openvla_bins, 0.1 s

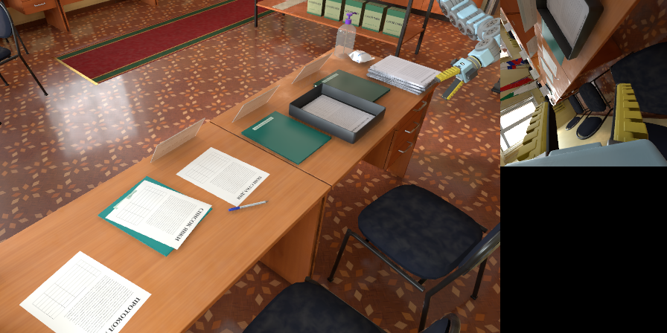R 759 -307 1485, -75 64 18, 58 48 66, 88. Base. Camera 1712, -1 -76 -65

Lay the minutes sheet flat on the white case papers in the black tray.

116 131 125 129 114 132 244 128 128 128
